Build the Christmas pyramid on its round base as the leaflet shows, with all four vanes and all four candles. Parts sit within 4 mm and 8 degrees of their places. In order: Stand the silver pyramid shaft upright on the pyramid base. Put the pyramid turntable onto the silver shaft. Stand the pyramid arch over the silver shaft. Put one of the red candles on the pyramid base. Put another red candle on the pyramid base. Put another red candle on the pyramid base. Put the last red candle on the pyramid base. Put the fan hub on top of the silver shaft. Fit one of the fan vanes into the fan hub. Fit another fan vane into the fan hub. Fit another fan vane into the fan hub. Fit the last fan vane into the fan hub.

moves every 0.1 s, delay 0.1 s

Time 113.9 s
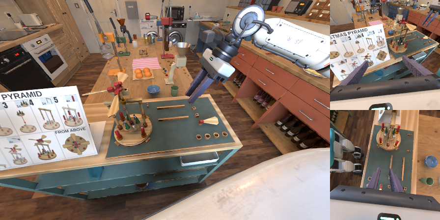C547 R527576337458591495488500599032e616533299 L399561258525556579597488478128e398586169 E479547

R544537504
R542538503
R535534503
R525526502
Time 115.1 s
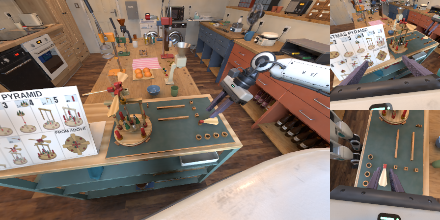C547 R554602339458591495488500599032e627537282 L399561258525556579597488478128e398586169 E479547

R490519500500501500500
R492517499
R493515499
R494513499
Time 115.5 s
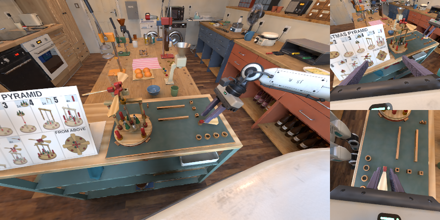C547 R550611339458591495489500599032e626539285 L399561258525556579597488478128e398586169 E479547

R495511500500500500468
R497507500
hold
hold
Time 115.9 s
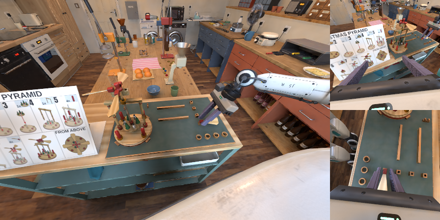C547 R548616339458591495489500599032e625540287 L399561258525556579597488478128e398586169 E479547

hold
hold
R500498500
R500490500
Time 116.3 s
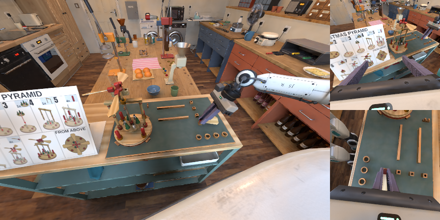C547 R548616339458591495489500599013e625540287 L399561258525556579597488478128e398586169 E479547

R499481500
R492475499
R483471499
R472466498e491493514 Le500500500
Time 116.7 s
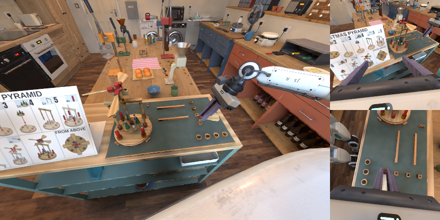C547 R545607338458591495489500599013e625539286 L399561258525556579597488478128e398586169 E479547

R463460497
R459459497500500499500
R458460496500500499500
R457461496500499499500
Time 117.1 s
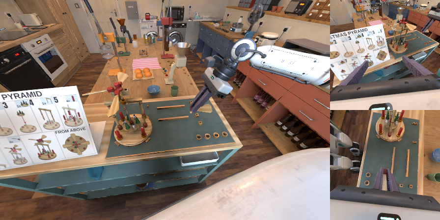C547 R529589337460591496489500599013e619536295 L399561258525556579597488478128e398586169 E479547

R455462496500499499500
R454464497500500498500e463480529
R454465496
R453466496501500499500
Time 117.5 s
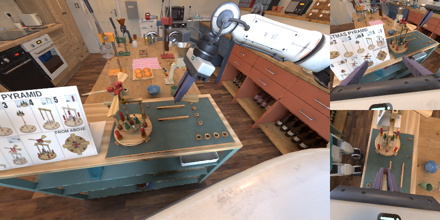C547 R509572336462593495488500599013e604529309 L399561258525557579597488478128e398586169 E479547

R451468495501500499500
R450471495
R449472495500500500500
R449475494e451479507
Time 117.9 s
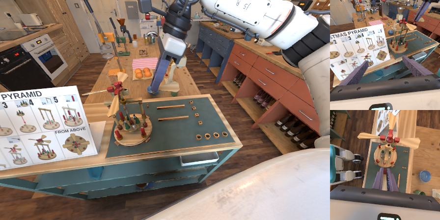C547 R487558334464593495488500599013e583519318 L399561258525557579597488478128e398586169 E479547

R450480494e453481503
R460488495
R473494497
R487498499
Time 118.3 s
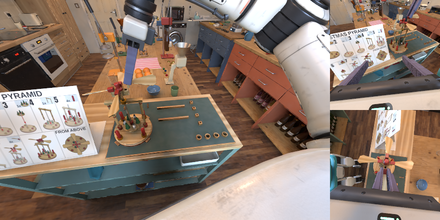C547 R468551331465593495488501599013e563512320 L399561258525557579597488478128e398586169 E479547

hold
R500500500
hold
R500501500
R500502501
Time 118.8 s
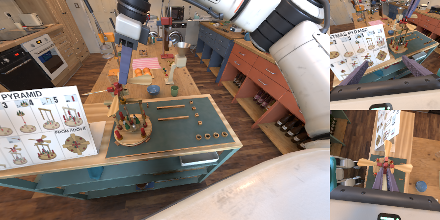C547 R465550331464593496489500599013e560511320 L399561258525556579597488478128e398586169 E479547

R500504501
R500505501500499500500
R500505500
R500505500
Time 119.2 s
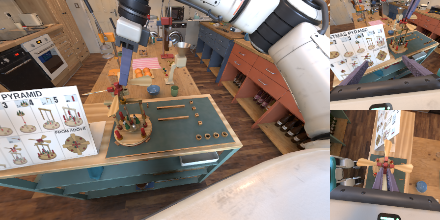C547 R465552331464593495488500599013e560512321 L399561258525556579597488478128e398586169 E479547

R500505500
R500505500
R500505500
R500505501
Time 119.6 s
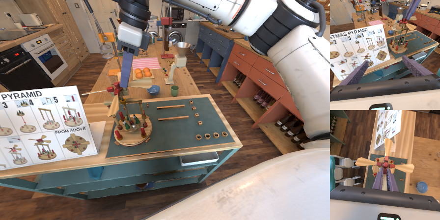C547 R465554331464593495488500599013e560513321 L399561258525556579597488478128e398586169 E479547

R500505501
R501504500
R501504499
hold
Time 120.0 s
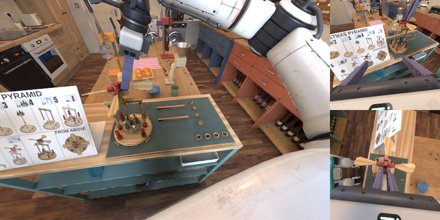C547 R465556332464593495488500599013e561514321 L399561258525556579597488478128e398586169 E479547

R500501500
hold
hold
R500500500500501500512
hold
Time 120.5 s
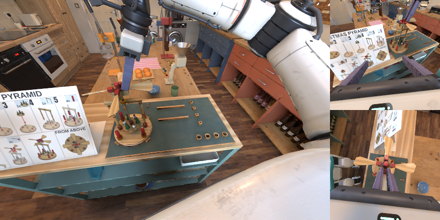C547 R465557332464593495488500599013e561515321 L399561258525556579597488478128e398586169 E479547

hold
hold
R500498500
R504490500
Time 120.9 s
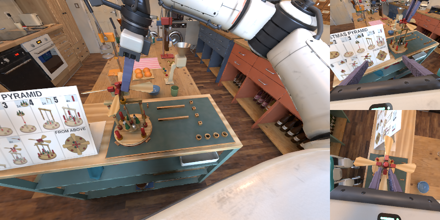C547 R465557332464593496488500599025e561515321 L399561258525556579597488478128e398586169 E479547

R508481501
R512476502500501500500
R517476503500503500540
R529481506500511500540
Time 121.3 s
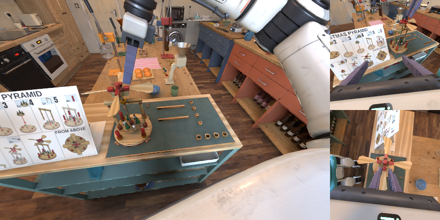C547 R470548332464593496490500599025e563512320 L399561258525556579597488478128e398586169 E479547

R541488508500519499540
R546493510500523500540
R544497511500523500540e540497488
R535500509500517499522
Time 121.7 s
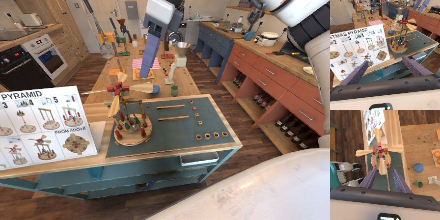C547 R487543336464593507519500598069e577510317 L399561258525556579597488478128e398586169 E479547

R523501506500509499500
R512501503
hold
R500500500500500500500
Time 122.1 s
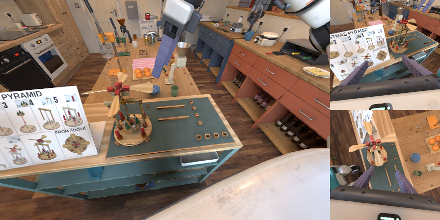C547 R496544338466593512531500595080e587510314 L399561258525556579597488478128e398586169 E479547

hold
hold
hold
hold
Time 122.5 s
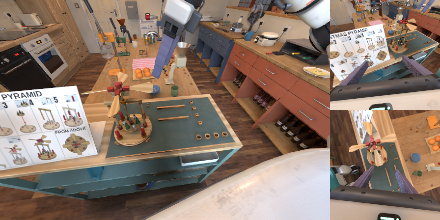C547 R496544338465593512531500595080e587510314 L399561258525556579597488478128e398586169 E479547

hold
hold
hold
hold
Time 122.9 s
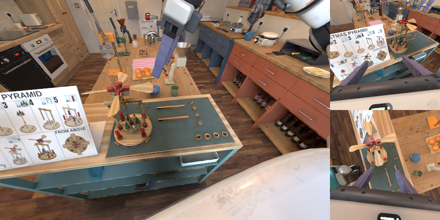C547 R496544338465593512531500595080e587510314 L399561258525556579597488478128e398586169 E479547

done
